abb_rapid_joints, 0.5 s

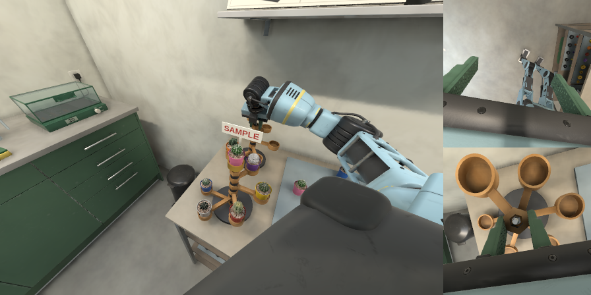R joints 91 57 -60 84 -127 98 78, 574 -501 222, 21 -36 -91, -86 -50 0, 31. L joints 25 125 14 115 130 -91 43, 334 396 420, 0 0 -100, 26 -97 0, 110. Torso joints 463. Base. Head -32 40. Camera 150 -45 590, 65 -41 -64, -53 -85 0
T_ROB_R: MoveAbsJ [90.6,56.9,-60.2,83.9,-126.7,98.3,78.2], vmax, fine, tool0;
T_ROB_R: g_MoveTo 31.2;
T_ROB_L: MoveAbsJ [25.3,125.2,13.8,114.9,130.1,-91.3,43.0], vmax, fine, tool0;
T_ROB_L: g_MoveTo 110.0;
Set_torso [462.8];
Set_base [0.0,0.0,0.0];
Set_head [-32.1,40.0];

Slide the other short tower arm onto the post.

T_ROB_R: MoveAbsJ [90.4,56.9,-60.2,83.9,-126.7,98.1,78.3], vmax, fine, tool0;
T_ROB_R: g_MoveTo 43.2;
Set_base [0.1,-0.1,0.0];
